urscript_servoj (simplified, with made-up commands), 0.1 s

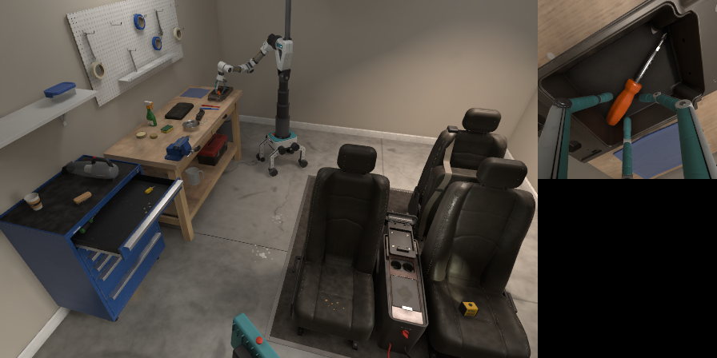R joints 32 27 -33 94 26 -100 38, 628 -292 497, 21 -14 -97, 96 -14 22, 54, tips 0 -38 199, 27 15 200, -26 15 200. Torso joints 493. Base. Camera 1513 2783 1748, -34 -72 -60, -90 43 0
servoj([0.5646, 0.4739, -0.5820, 1.6351, 0.4585, -1.7495, 0.6682])
rq_move(177)
set_thumb([0.000, -0.038, 0.199])
set_index([0.027, 0.015, 0.200])
set_middle([-0.026, 0.015, 0.200])
set_torso([0.493])
set_base([0.000, 0.000, 0.0000])

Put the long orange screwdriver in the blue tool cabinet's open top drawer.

servoj([0.5616, 0.4747, -0.5823, 1.6340, 0.4576, -1.7431, 0.6663])
set_middle([-0.027, 0.015, 0.200])
